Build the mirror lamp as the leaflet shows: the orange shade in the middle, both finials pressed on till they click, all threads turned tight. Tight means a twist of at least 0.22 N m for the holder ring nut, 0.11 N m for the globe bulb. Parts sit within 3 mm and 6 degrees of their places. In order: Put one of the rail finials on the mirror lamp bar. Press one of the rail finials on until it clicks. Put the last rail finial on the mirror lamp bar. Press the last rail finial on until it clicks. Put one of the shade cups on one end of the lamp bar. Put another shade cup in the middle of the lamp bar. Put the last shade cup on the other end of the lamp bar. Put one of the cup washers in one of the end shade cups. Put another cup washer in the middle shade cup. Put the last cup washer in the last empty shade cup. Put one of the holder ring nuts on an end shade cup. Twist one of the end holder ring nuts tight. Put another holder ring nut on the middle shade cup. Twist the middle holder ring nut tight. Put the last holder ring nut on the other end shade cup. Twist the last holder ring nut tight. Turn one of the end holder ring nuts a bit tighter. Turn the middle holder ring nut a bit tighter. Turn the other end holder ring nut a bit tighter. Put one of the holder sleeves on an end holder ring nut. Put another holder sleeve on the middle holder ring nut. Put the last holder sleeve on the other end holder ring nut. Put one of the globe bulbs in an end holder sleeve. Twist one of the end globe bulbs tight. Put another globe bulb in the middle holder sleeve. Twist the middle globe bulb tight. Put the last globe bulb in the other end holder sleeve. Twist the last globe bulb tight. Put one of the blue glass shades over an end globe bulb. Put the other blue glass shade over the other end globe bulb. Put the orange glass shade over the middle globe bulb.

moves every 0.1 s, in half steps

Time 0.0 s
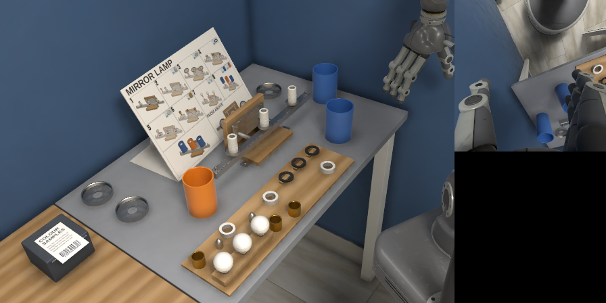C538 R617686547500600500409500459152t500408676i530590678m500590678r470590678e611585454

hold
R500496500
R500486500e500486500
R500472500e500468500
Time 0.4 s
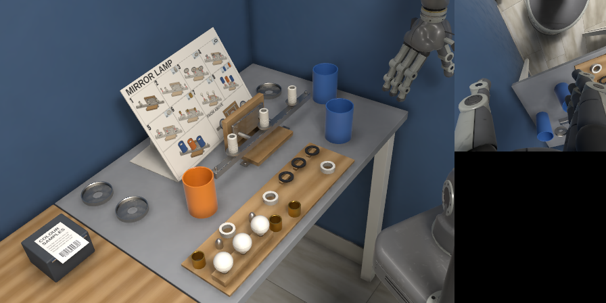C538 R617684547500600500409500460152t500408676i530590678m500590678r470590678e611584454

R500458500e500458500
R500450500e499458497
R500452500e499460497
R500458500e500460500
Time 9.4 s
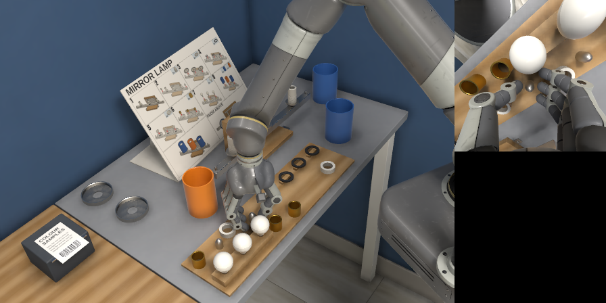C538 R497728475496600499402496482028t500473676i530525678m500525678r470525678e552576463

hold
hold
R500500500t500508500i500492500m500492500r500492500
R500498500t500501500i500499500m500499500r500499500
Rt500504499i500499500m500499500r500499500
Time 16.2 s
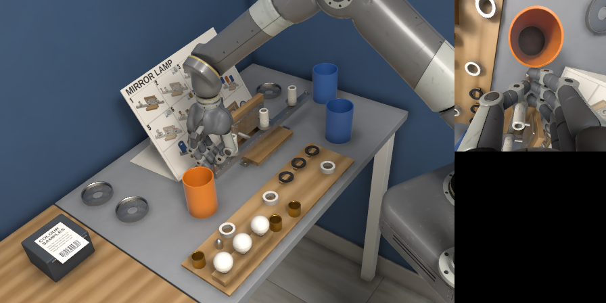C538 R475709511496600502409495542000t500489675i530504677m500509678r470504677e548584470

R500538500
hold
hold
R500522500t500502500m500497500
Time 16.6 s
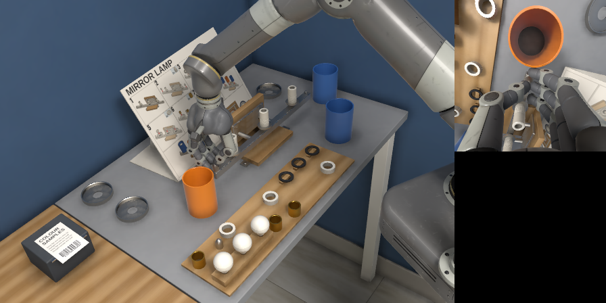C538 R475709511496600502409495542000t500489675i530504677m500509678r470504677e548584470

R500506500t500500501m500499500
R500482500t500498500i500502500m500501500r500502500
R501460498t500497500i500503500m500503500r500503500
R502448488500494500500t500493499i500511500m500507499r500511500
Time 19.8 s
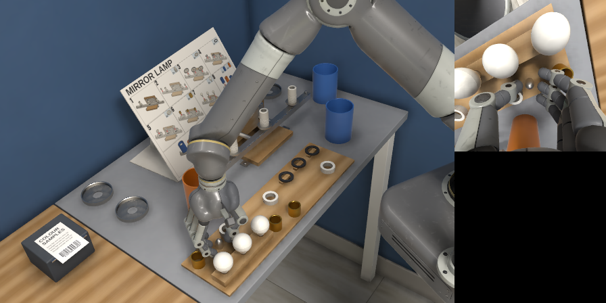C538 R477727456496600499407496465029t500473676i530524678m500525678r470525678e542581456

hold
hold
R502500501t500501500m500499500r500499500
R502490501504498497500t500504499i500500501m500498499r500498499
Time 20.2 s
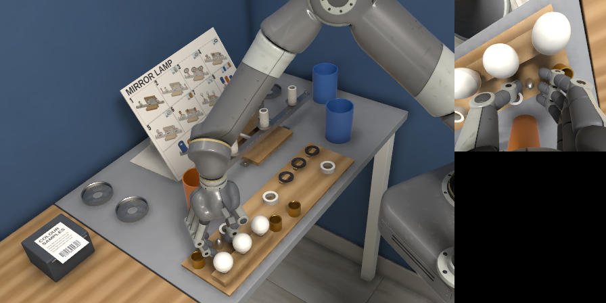C538 R477726456496600498407495465028t500473676i530524678m500525678r470524678e543581457

R500488500504484497500t500507498i500497499m500496499r500496499
R501492498501472498500t500508498i500496499m500496499r500496499
R500502500500474500500t500499501i500499500m500500501r500500501
R500510500500484500500i500501501m500501501
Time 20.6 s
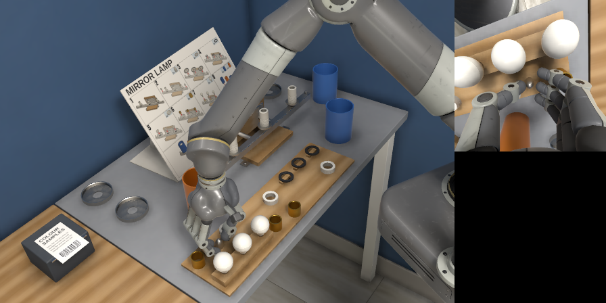C538 R477726455497600498414496449021t500478675i530522678m500522678r470522678e543581457

R500512500500492500500
R500510500i500501500r500501500
R501506503
R502502501
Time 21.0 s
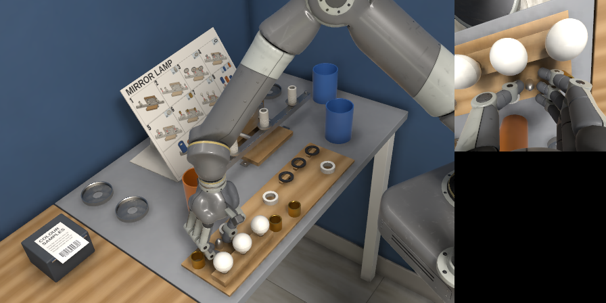C538 R477728456497600498415496447024t500476676i530523678m500523678r470523678e542583458

R500500500
hold
Rt500505500i500496500m500495500r500495500
Ri500495500
Rt500506500i500495500m500494500r500494500
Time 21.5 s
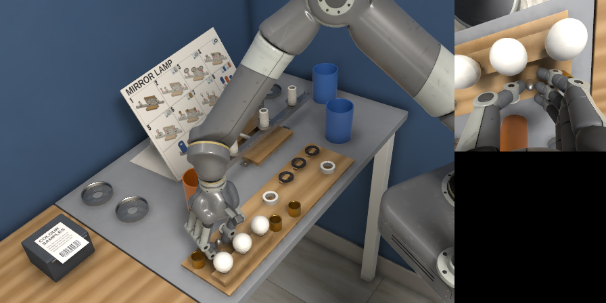C538 R477728455497600498415496447017t500479676i530519678m500519678r470519678e542583458

Rt500505500i500495500m500495500r500495500
Rt500502499i500500499m500498499r500499499
Rt500504498i500500499m500498498r500500499
R500498500
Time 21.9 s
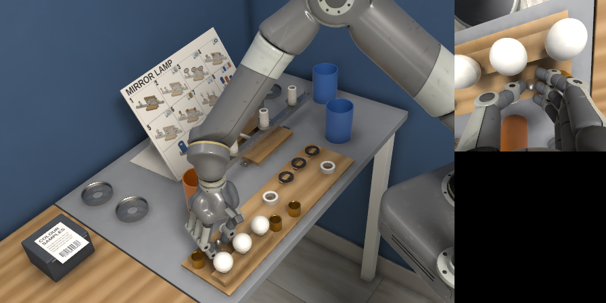C538 R477728455497600498415496447016t500480676i530517677m500519678r470517677e542583458

R500484500t500505499i500498500m500495499r500498500
R502464501m500494499
R502444501
R504436505500502500500
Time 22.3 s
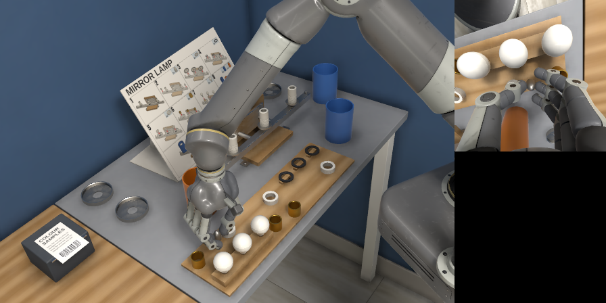C538 R477718456496600498415496447015t500481676i530516677m500519679r470515678e546578457

R515446526501504498500
R530464553501508498500
R541474575500512500500
R548480588500514500500
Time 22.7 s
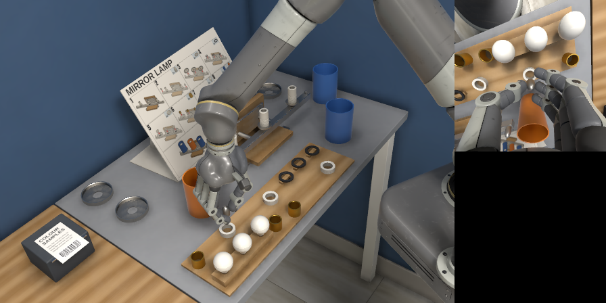C538 R484710469496600499411496454015t500481676i530516677m500519679r470515678e555572459

R551482591498514499500
R551482591498514499500
R552484592500516500500
R553484590501516498500
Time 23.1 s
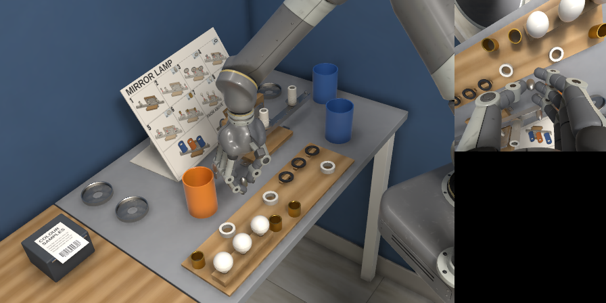C538 R496707489496600499407496464015t500481676i530516677m500519679r470515678e564569466

R552482589501514498500
R551482591500514500500
R551482591500514500500
R551482591500514500500
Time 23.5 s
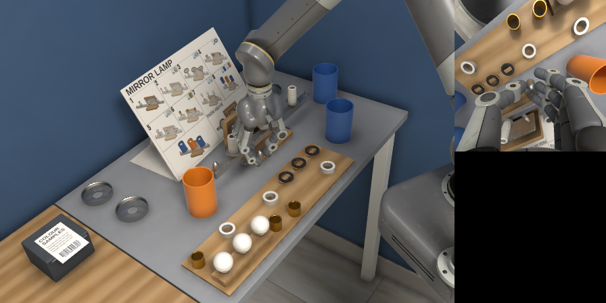C538 R507703510496600499403496475015t500481676i530516677m500519679r470515678e572568471

R551482591501514498500
R552482589501516498500
R552482589500516500500
R551482591502514501500
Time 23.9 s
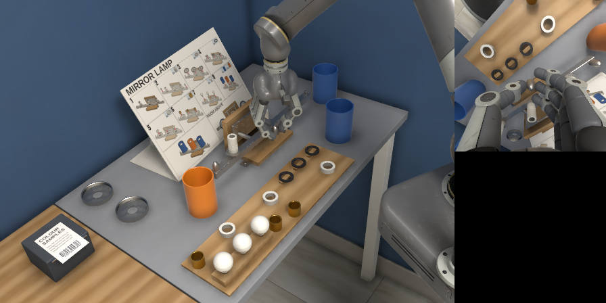C538 R519699530496600499401496486015t500481676i530516677m500519679r470515678e578569477

R552482592503514499500
R551482591501514498500
R549482590500514500500
R551482591500514500500
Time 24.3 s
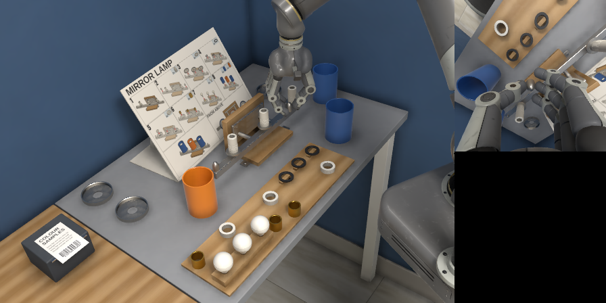C538 R530694551496600500400496497015t500481676i530516677m500519679r470515678e583572483

R552482589500514500500
R551482591502516501500
R551484591502516501500
R552482589500514500500
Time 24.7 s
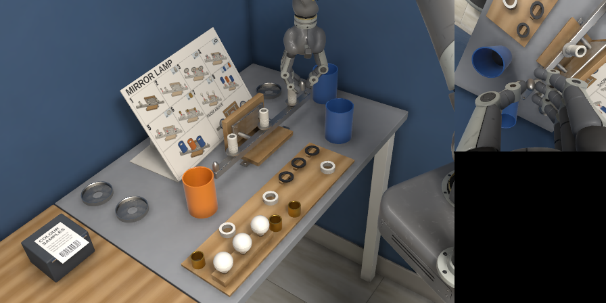C538 R540691568496600500400496508015t500481676i530516677m500519679r470515678e586578491

R552482589501514498500
R547484589503516499500
R527486581502518501500
R506492569500522500500
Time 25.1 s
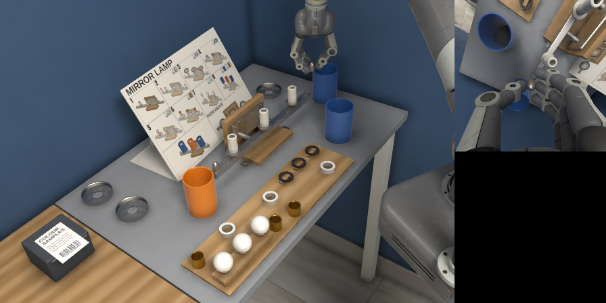C538 R550687590496600501403496522015t500481676i530516677m500519679r470515678e588588500

R484514550501526498500
R473538533503528499500
R480564516502528501500
R495580504502526501500
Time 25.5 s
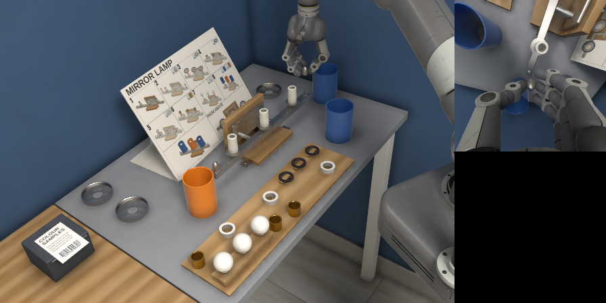C538 R546698596497600501410497543015t500481676i530516677m500519679r470515678e583600507

R501572498502520501500
R499550497502512501500
R498530499
R500518500
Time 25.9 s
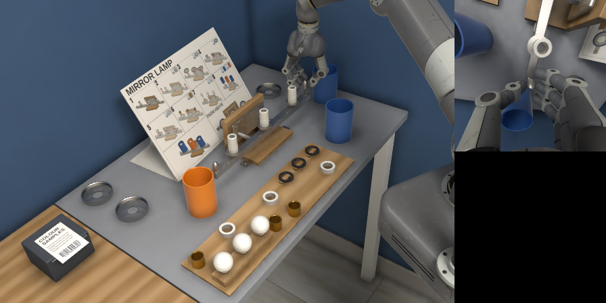C538 R545708596497600502413496550015t500481676i530516677m500519679r470515678e582604508

R501508498500500500500
hold
hold
hold
R502510501
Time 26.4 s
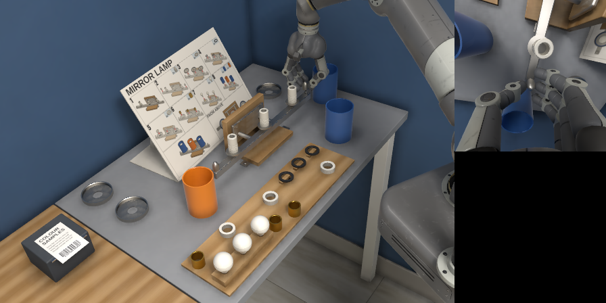C538 R546709596497600502413496550015t500481676i530516677m500519679r470515678e582604509

R502518501
R500520500
R500514500
hold
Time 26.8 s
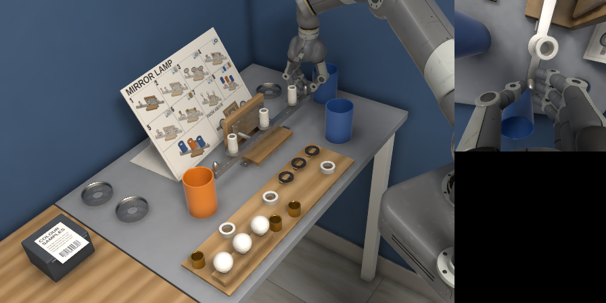C538 R546712596497600502413496550015t500481676i530516677m500519679r470515678e581606510

hold
hold
Rt500501499m500497499
R500498500t500501500m500499500
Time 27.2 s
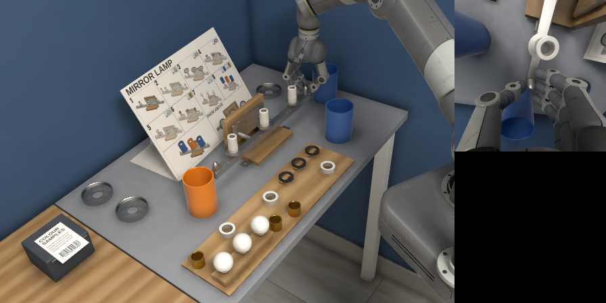C538 R546713596497600502413496550015t500481676i530516677m500519679r470515678e582606510

R498494499t500499500i500502500m500502500r500502500
R498488499t500497500i500503500m500503500r500503500
R500480500t500496500i500505500m500504500r500505500
R499474502t500495499r500505500
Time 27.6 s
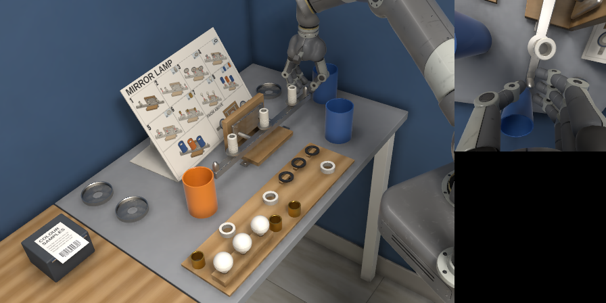C538 R546710596497600502413496550020t500478676i530518677m500522679r470518678e582605509

R499478502i500503500m500501499r500504500
R500488500498500499500t500498500i500502501
R500496500i500502501m500499499r500502501
hold
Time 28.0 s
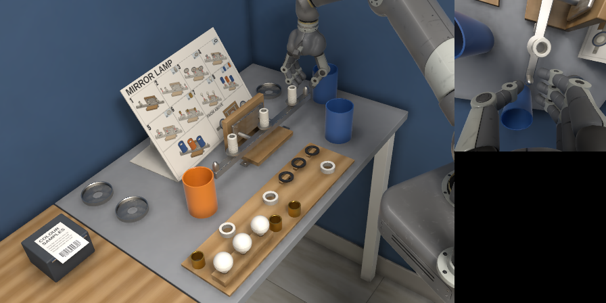C538 R545707596497600501413497550025t500475676i530522678m500523678r470521678e581604509

hold
Rt500505500i500496500m500496500r500496500
Rt500506500i500495500m500495500r500494500
Rt500506500i500495500m500495500r500494500
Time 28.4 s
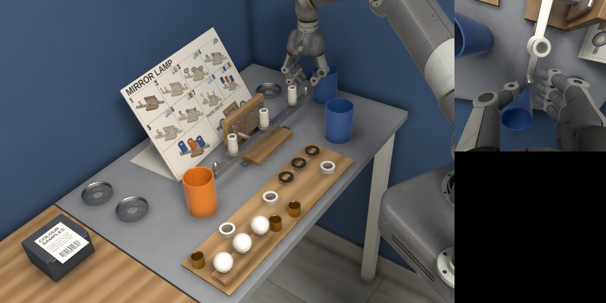C538 R545707596497600501413497550017t500479676i530518678m500519678r470518678e581604509

Rt500506500i500495500m500495500r500494500
Rt500506500i500495500m500495500r500494500
Rt500506500i500495500m500495500r500494500
Rt500506500i500495500m500495500r500494500
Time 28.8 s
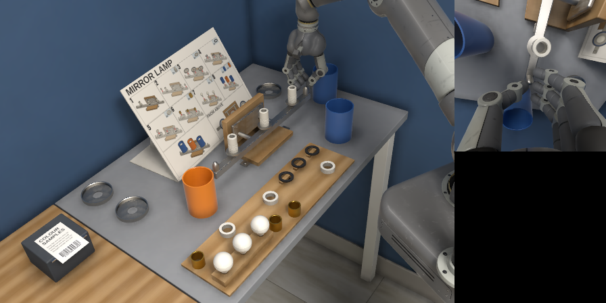C538 R545707596497600501413497550005t500486676i530513678m500514678r470512679e581604509

Rt500506500i500495500m500495500r500494500
Ri500495500m500495500
R500508500t500501500i500499500m500499500r500498500
R500518500t500507497i500496498m500496498r500496498
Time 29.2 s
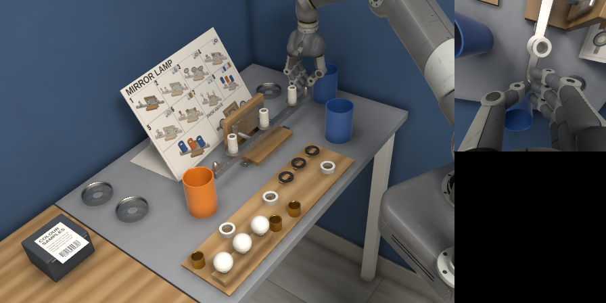C538 R545707596497600502413497550000t500489676i530509678m500510679r470507679e581604509

R501526498t500515493i500493497m500492497r500492497
R501528498t500510496i500495498m500494498r500494498
R500534500500500500500t500504499i500499500m500495498r500499500
R499538502i500502501m500495499
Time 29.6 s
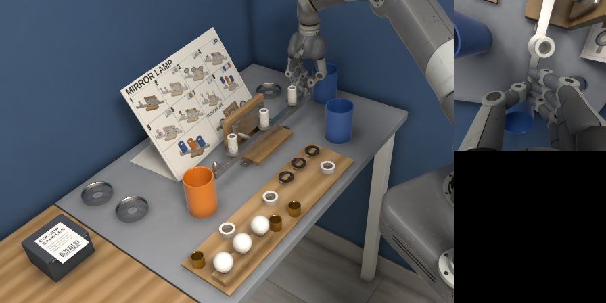C538 R546709596497600503413496550000t500492675i530504676m500511678r470502677e582605509

R497538501
hold
hold
R497522501t500502500m500498500
R497504501t500500501m500499500
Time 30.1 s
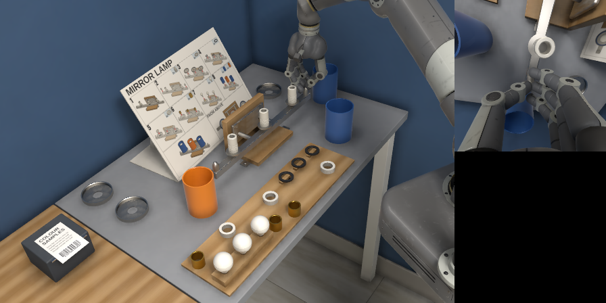C538 R546709596497600503413496550000t500492675i530505677m500512678r470502677e582605509

R497482501t500498500i500501500m500501500r500502500
R498456499t500497500i500503500m500503500r500503500
R495432493t500493499i500509500m500507499r500511500
R489426483t500484501i500517501m500515500r500520501
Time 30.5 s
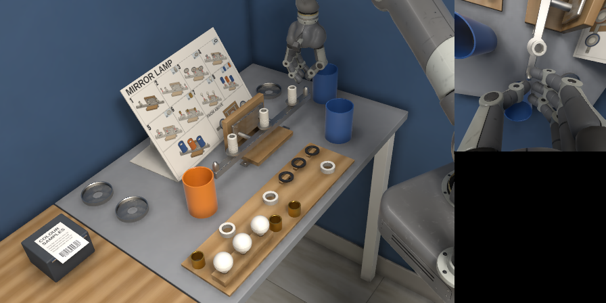C538 R545700596497600502413496550003t500489675i530508677m500514678r470506677e582600507

R472450460498502499500t500477501i500517501m500518500r500518501
R455478437498506499500t500473501i500522501m500520501r500521501
R443492421t500471500i500524501m500523501r500523501
R441494416501506498500t500470500i500530501m500527501r500530501
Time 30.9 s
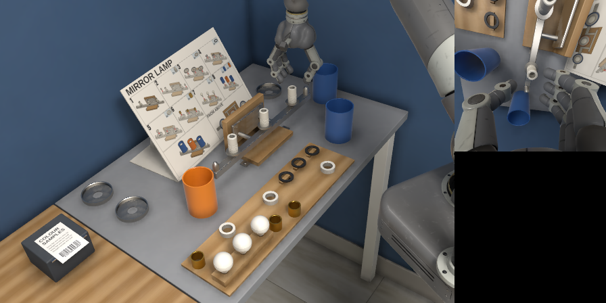C538 R536693583497600502415497552053t500461676i530533678m500538679r470532678e579589498

R441498416500506500500t500476499i500527500m500525499r500527500
R441498416498506499500i500519499m500515499r500520499
R443498417498506499500
R441498416498504499500t500496500
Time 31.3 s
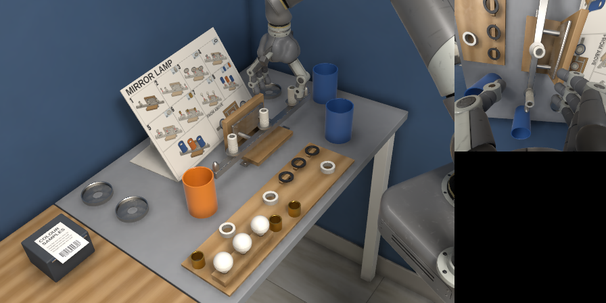C538 R521693562498600502418497557099t500438676i530560678m500561678r470560678e573580488

R441498416498504499500
R441498416500506500500
R441498416500506500500
R441498416497504501500
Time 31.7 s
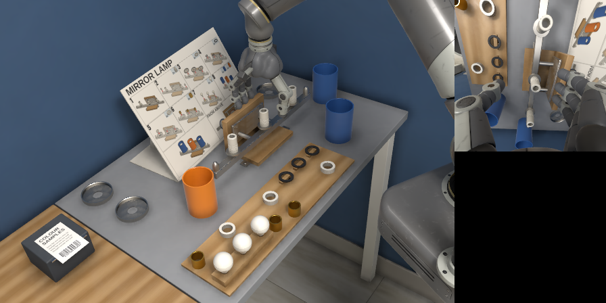C538 R508692543498600502420497560101t500437676i530561678m500561678r470561678e568575479

R440498417497504501500
R440498417498506499500
R441498416500506500500
R441498416500504500500
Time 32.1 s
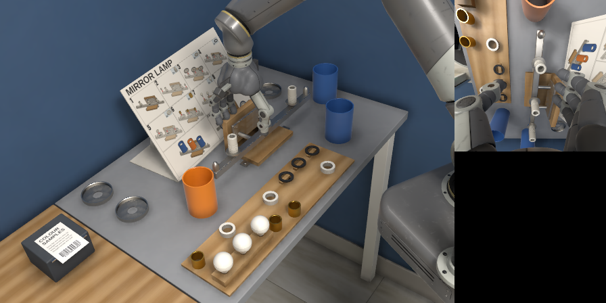C538 R495692524498600502423498563101t500437676i530561678m500561678r470561678e563573470

R443498417500504500500
R442498418498506499500
R442498418498506499500
R446500423500504500500
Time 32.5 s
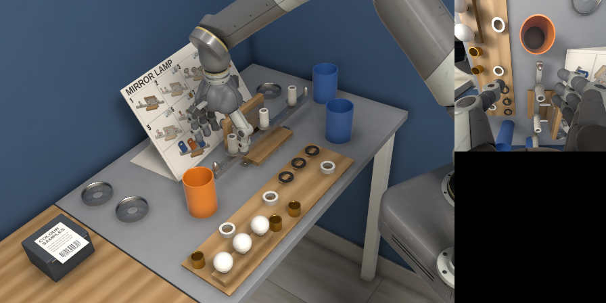C538 R482691506499600502425498566101t500437676i530561678m500561678r470561678e557572463

R459508441499504502500
R473514462
R486516483
R497514494
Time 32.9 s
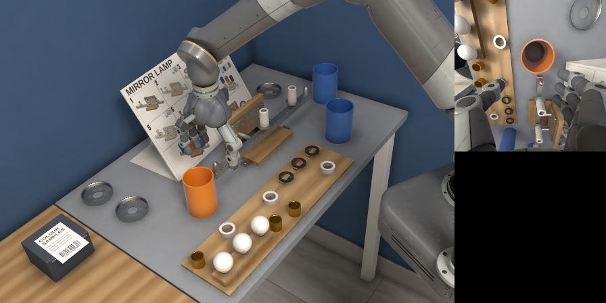C538 R476694498499600502426498568101t500437676i530561678m500561678r470561678e553574460

R501506498500500500500
hold
hold
hold
B503500502
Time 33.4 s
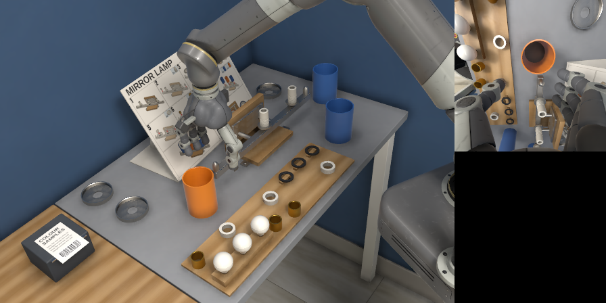C538 R477695498499600502426498568101t500437676i530561678m500561678r470561678e553574460

B512500509
B525500518
B537501527
B547501535
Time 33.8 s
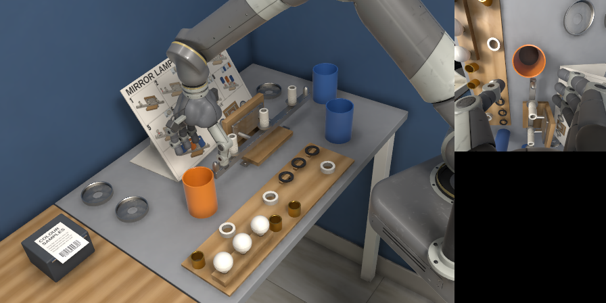C538 R468695500499600502423498564101t500437676i530561678m500561678r470561678e546574466

R498502499 B555502539
B560502543
B561503544
B560502543
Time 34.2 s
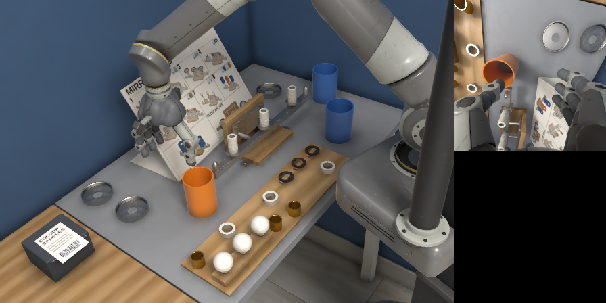C538 R446695503499600501415498553101t500437676i530561678m500561678r470561678e528574479

B556502538
B549502535
B540501529
B528501519
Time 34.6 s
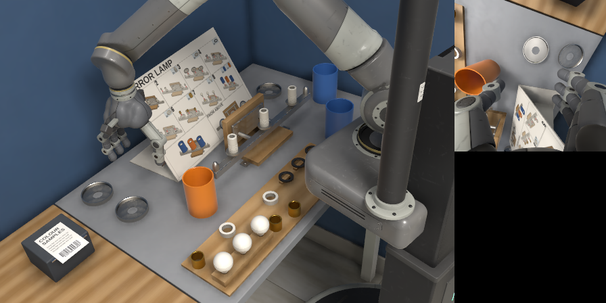C538 R426695504499600501410498544101t500437676i530561678m500561678r470561678e510574489

B515501511
R503498500
hold
hold
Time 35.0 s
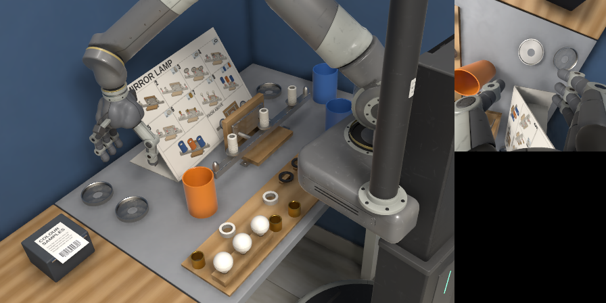C538 R423695504499600501409498542101t500437676i530561678m500561678r470561678e507574491

hold
R496514493 B500500500
R492530483
R485556470
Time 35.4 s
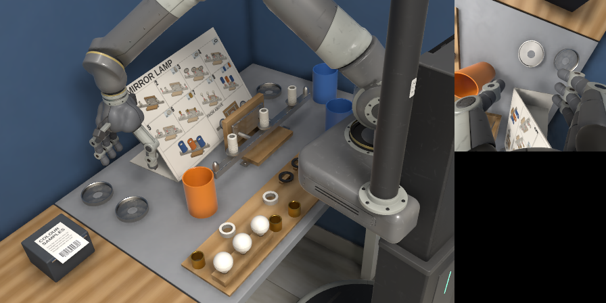C538 R422698502499600501409498542101t500437676i530561678m500561678r470561678e506575491

R481574463
R478580460
R481576466
R491562479
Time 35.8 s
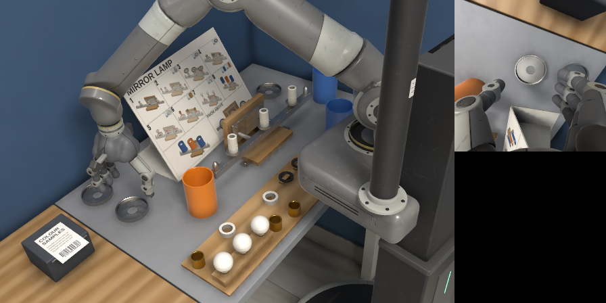C538 R418715494499600501409499542101t500437676i530561678m500561678r470561678e496585488

R497544494
R501528499499500501500
R501516501
R501508501
